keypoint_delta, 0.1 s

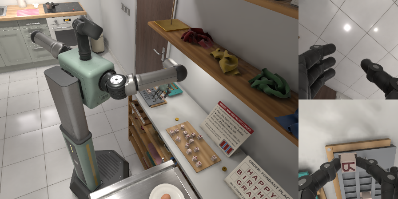R 173 995 1182, -5 100 -3, -91 -6 -42, 19, tips 0 -19 145, 23 86 142, 0 17 146, -23 77 145. L -727 1109 1555, -1 100 -1, -87 0 49, 40, tips 0 29 145, 23 -28 147, 0 -28 147, -23 -28 147. Base. Camera 1104, 4 66 75, 100 -6 0

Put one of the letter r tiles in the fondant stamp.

R464501541484499493512500506t500510496i500500500m500484494r500500500 L500500500496499502504499498t500500500i500501500m500501500r500501500
